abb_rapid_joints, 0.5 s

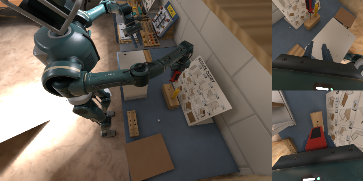R joints 92 4 -95 37 94 -89 -61, 626 -96 1071, 1 -3 -100, 100 6 1, 42. L joints 78 58 -63 128 89 -68 10, 413 105 1176, 32 -55 -77, -87 -50 0, 30. Torso joints 498. Base. Camera 286 -575 1712, 9 53 -85, 99 -15 1
T_ROB_R: MoveAbsJ [92.3,4.3,-95.4,36.9,93.6,-89.4,-60.9], vmax, fine, tool0;
T_ROB_R: g_MoveTo 41.8;
T_ROB_L: MoveAbsJ [78.4,57.6,-63.1,128.0,89.0,-68.1,10.0], vmax, fine, tool0;
T_ROB_L: g_MoveTo 29.8;
Set_torso [498.2];
Set_base [0.0,0.0,0.0];

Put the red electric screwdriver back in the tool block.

T_ROB_R: MoveAbsJ [92.5,3.1,-98.9,36.2,96.4,-88.0,-60.1], vmax, fine, tool0;
T_ROB_R: g_MoveTo 19.5;
T_ROB_L: MoveAbsJ [78.7,57.6,-62.9,128.0,89.4,-68.3,10.1], vmax, fine, tool0;
Set_torso [496.0];
Set_base [0.1,0.1,0.0];
